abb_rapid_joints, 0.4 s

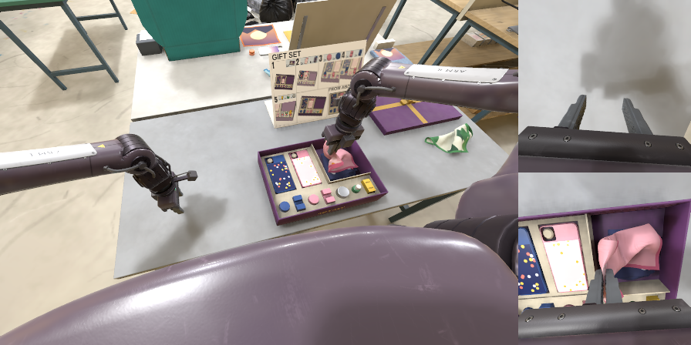R joints 102 64 -123 97 -67 3 -58, 458 -372 125, 0 0 -100, -1 -100 0, 4. L joints 90 40 -123 102 -57 -7 60, 428 192 47, 0 0 -100, -100 0 0, 55. Torso joints 818. Base. Head -14 60. Camera 121 -17 692, 48 -12 -87, -24 -97 0
T_ROB_R: MoveAbsJ [102.2,64.2,-123.1,97.3,-67.3,2.6,-57.5], vmax, fine, tool0;
T_ROB_R: g_MoveTo 3.9;
T_ROB_L: MoveAbsJ [90.0,39.6,-123.2,102.0,-57.5,-6.7,60.3], vmax, fine, tool0;
T_ROB_L: g_MoveTo 54.9;
Set_torso [818.2];
Set_base [0.0,0.0,0.0];
Set_head [-14.1,60.0];

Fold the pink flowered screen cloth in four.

T_ROB_R: MoveAbsJ [108.2,68.2,-121.0,97.2,-75.1,5.0,-61.8], vmax, fine, tool0;
T_ROB_R: g_MoveTo 0.0;
Set_base [0.0,-0.1,0.0];
